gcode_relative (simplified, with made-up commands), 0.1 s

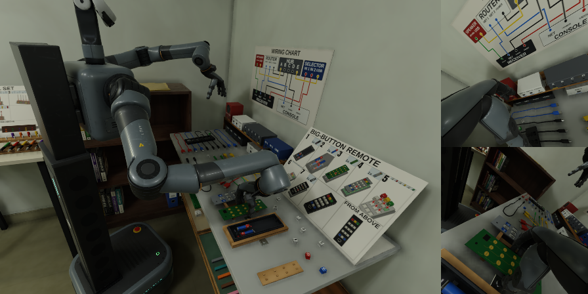R 288 -552 20, 2 3 -100, 37 93 4, 49, tips 16 10 123, 26 76 125, 6 76 124, -13 40 63. L 601 -80 305, 0 0 -100, -100 0 0, 96, tips 17 13 122, 29 -106 123, 6 -107 125, -18 -107 121. Camera -232 -870 555, 67 59 -44, 68 -73 6

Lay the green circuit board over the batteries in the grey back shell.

T1 G91 G1 X-0.1 Y-0.1 Z3.2 A0.0 B0.0 C0.0 S34.4
